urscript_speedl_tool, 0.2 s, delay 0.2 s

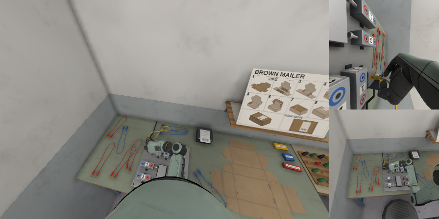R -91 796 420, -26 65 71, -96 -8 -28, 6, tips 22 38 128, 24 74 131, 8 53 89, -13 48 79. Base. Head 7 46. Camera 893, 0 72 70, 100 0 0

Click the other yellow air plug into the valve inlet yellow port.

speedl(in_tool([0.003, 0.000, 0.003, 0.00, 0.00, 0.00]), a=5)
rq_move(255)
set_thumb([0.000, 0.013, -0.001])
set_index([0.000, -0.017, 0.000])
set_middle([0.000, 0.000, 0.000])
set_ring([0.000, 0.000, 0.000])
set_base([0.000, 0.000, 0.00])
set_head([0.00, 0.00])
